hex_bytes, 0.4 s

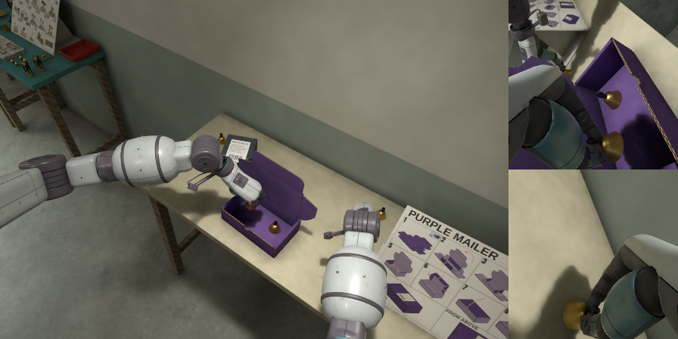R 396 971 590, 42 91 -6, 17 -1 98, 0, tips 22 42 153, 24 71 154, 9 54 86. L 21 920 685, 22 91 36, -85 0 53, 0, tips 22 -42 153, 25 -69 155, 9 -55 82. Base. Camera 1809, 2 75 66, 100 -3 0

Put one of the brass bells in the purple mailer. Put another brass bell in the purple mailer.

78E80370A800800800FFF8008317F88017E37FA8018077C48D17FD9BF800800800FFF80A7C57EE8068337EC8018007E2800800800
